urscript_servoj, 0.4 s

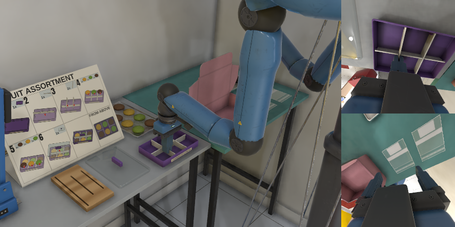R joints 3 21 92 0 -112 -3, 579 -239 127, 0 0 -100, 0 -100 0, 94. L joints 18 -6 109 0 -101 1, 403 315 30, 0 0 -100, 33 -94 0, 2. Torso joints 728. Base. Camera -625 843 849, 77 -40 -50, -45 -89 3
servoj([0.0497, 0.3750, 1.6064, 0.0010, -1.9601, -0.0494]) # right
rq_move(0) # right
servoj([0.3200, -0.1100, 1.8970, 0.0074, -1.7643, 0.0173]) # left
rq_move(250) # left
set_torso([0.728])
set_base([0.000, 0.000, 0.0000])

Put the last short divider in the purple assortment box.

servoj([0.0494, 0.3760, 1.6043, 0.0008, -1.9594, -0.0492]) # right
servoj([0.3165, -0.1081, 1.8826, 0.0050, -1.7544, 0.0198]) # left
rq_move(212) # left
set_base([0.000, 0.000, -0.0002])
